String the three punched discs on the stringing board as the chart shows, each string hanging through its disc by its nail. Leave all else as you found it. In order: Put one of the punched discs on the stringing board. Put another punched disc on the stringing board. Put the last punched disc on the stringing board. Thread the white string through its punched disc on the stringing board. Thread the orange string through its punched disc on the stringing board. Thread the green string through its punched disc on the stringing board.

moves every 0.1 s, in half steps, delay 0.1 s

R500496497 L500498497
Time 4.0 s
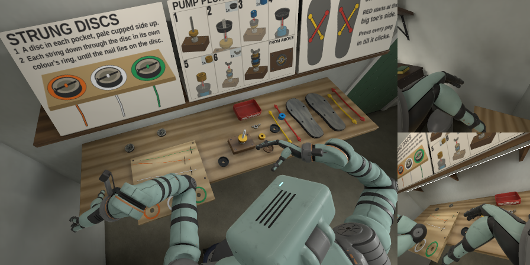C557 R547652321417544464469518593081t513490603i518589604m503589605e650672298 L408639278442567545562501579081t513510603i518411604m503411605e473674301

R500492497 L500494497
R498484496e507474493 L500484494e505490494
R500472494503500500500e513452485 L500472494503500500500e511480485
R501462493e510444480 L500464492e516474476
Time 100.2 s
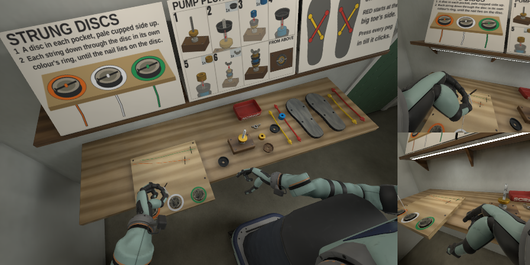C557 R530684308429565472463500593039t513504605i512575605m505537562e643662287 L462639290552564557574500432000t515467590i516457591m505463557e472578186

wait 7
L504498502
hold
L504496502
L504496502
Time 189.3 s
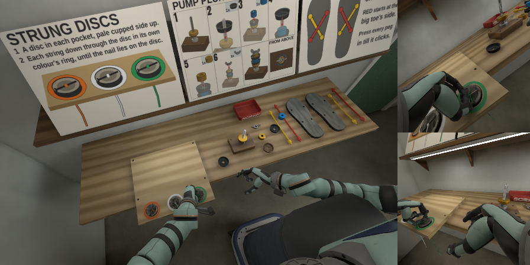C557 R530684308429565472463500593039t513504605i512575605m505537562e643662287 L483699299524597508531500405000t516468590i517458592m506463554e459604227

hold
hold
hold
hold
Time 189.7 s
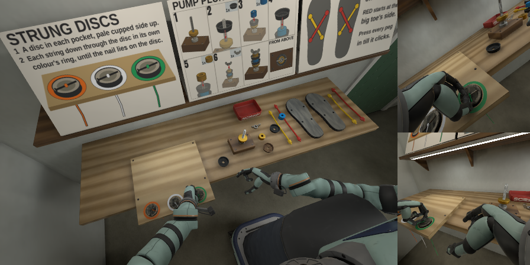C557 R530684308429565472463500593039t513504605i512575605m505537562e643662287 L483699299524597508531500405000t516468590i517458592m506463554e459604227

hold
hold
Lt500497499i500503498
Lt500499500i500501500
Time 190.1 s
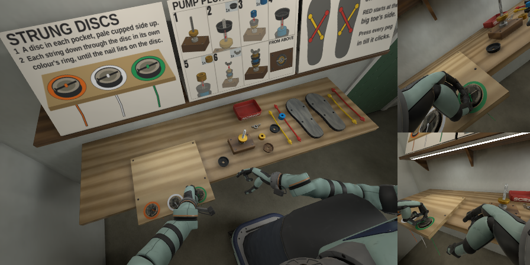C557 R530684308429565472463500593039t513504605i512575605m505537562e643662287 L483699299524597508531500405000t516468590i517458592m506463554e459604227

Lt500501500i500499500
Lt500502500i500498500
Lt500503500i500497500
Lt500503500
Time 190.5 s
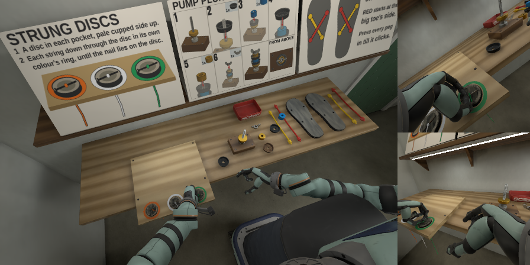C557 R530684308429565472463500593039t513504605i512575605m505537562e643662287 L483699299524597508531500405000t516469590i516456592m506463554e459604227

Lt499507501i499492500m500500502
Lt499510502i499492500m500501505
Lt499510502i499493500m500500505
Lt498509501i499495500m500500505
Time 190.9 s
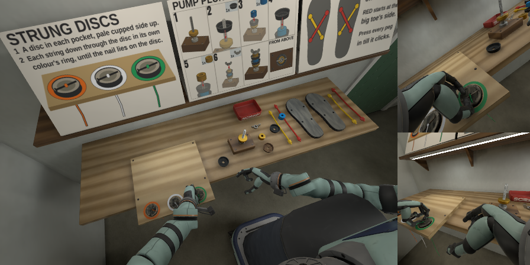C557 R530684308429565472463500593039t513504605i512575605m505537562e643662287 L483699299524597508531500405005t516474590i516449591m506464558e459604227

Lt498507501i499497500
Lt499501501i499500500m500500503
Lt499498500i500503499m500500501
L502498499t500496500i501504499m500500497
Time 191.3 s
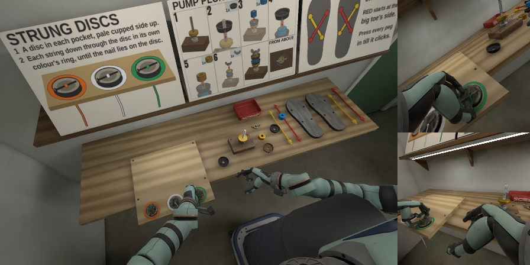C557 R530684308429565472463500593039t513504605i512575605m505537562e643662287 L483699299524597508531500405011t515478590i515446591m506464562e459604227

Lm500500497
Lt500497499i500502499m500500497
Lm500500497
Lt500498500i499497502m500500503
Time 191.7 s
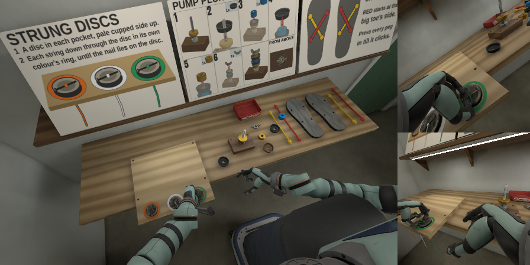C557 R530684308429565472463500593039t513504605i512575605m505537562e643662287 L483699299524597508531500405005t515475589i515450590m506464559e459604227

Lm499499503
Lt500499501m499500504
Lt500500502m500500502
L499486498
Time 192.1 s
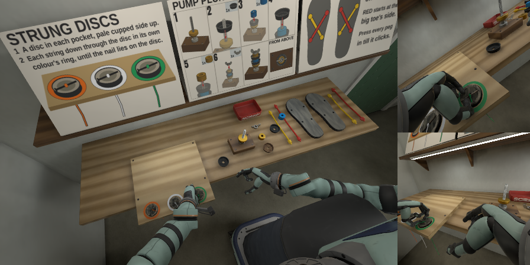C557 R530684308429565472463500593039t513504605i512575605m505537562e643662287 L483699299524597508531500405005t515473590i515448592m505463562e459604227

L496468498t500501502i500498500
L491448492502496496500t499507501i499494500
L487434485507490492500t499512499i499489499
L479434475510482485500t499511500i499489500
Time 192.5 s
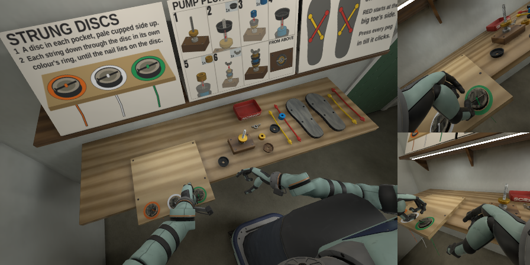C557 R530684308429565472463500593039t513504605i512575605m505537562e643662287 L481691298525596510533501406011t514477592i514443592m505464562e458598225

L473442465515474478500t499508500e508458442
L471448461517470477500t499503500
L471450461516470475500
Re498498501 L472452463517470474500t500500499e524486422
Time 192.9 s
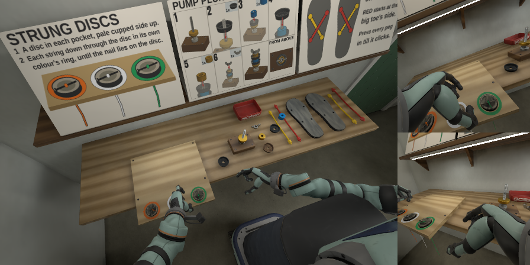C557 R530684308429565472463500593039t513504605i512575605m505537562e643662287 L475678291536590526552504415025t513487591i514434592m505464562e460587213

Re500498500 L473452465518470476500e534506407
Re498500497 L472452463517470477500e542522397
L468454461515470478500e550526399
L474462467513476483500e546526420
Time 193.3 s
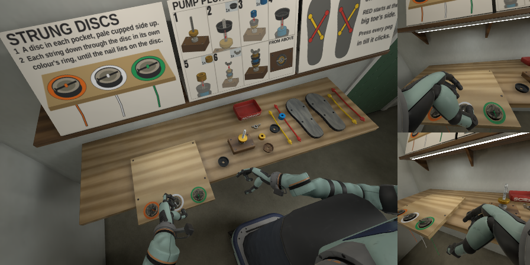C557 R530684308429565472463500593039t513504605i512575605m505537562e643662287 L469667284544578545570502429025t513487590i514434592m505464562e467586195

L483472478509482488500
L491482489507488492500
L497490495
L499494498502498499500
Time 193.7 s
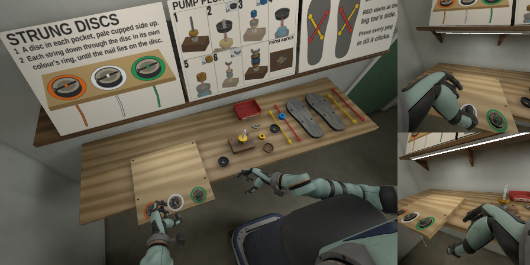C557 R530684308429565472463500593039t513504605i512575605m505537562e643662286 L466662280544571555578500437025t513487590i514434592m505464562e474589183

hold
hold
hold
hold
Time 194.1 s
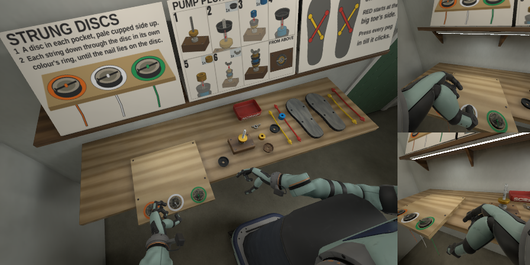C557 R530684308429565472463500593039t513504605i512575605m505537562e643662286 L466662280544570556578500438025t513487590i514434592m505464562e475590182

hold
hold
hold
hold
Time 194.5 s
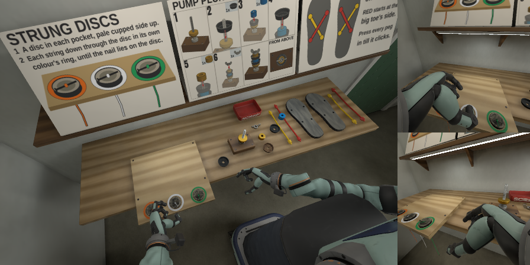C557 R530684308429565472463500593039t513504605i512575605m505537562e643662286 L466662280544570556578500438025t513487590i514434592m505464562e475590182

done
